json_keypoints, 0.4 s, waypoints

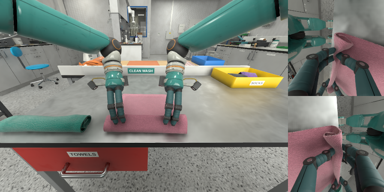R 434 -78 844, -58 15 -80, -80 5 60, 4, tips 0 -9 144, 12 12 147, -12 12 147. L 439 77 845, -58 -16 -80, 80 6 -60, 0, tips 0 9 144, 12 -8 147, -12 -9 147. Base. Head 0 30. Camera 199 0 1064, 87 0 -50, 0 -100 0
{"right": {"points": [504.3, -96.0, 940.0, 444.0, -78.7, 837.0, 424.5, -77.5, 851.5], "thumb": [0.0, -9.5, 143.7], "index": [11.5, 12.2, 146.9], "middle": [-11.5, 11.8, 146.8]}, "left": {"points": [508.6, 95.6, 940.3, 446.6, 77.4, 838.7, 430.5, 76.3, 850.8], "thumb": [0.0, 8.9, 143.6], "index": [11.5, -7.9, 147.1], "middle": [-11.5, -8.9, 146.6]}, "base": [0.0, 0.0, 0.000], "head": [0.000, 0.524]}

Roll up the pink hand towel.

{"right": {"points": [524.0, -98.3, 925.2, 450.3, -79.2, 831.9, 435.9, -78.1, 845.7], "thumb": [0.0, -5.5, 142.6], "index": [11.5, 6.3, 144.9], "middle": [-11.5, 6.4, 145.0]}, "left": {"points": [530.8, 97.7, 925.3, 457.4, 77.9, 831.9, 442.8, 76.6, 845.8], "thumb": [0.0, 4.8, 142.3], "index": [11.5, -0.8, 143.7], "middle": [-11.5, -3.6, 144.3]}, "base": [0.0, 0.2, 0.000]}
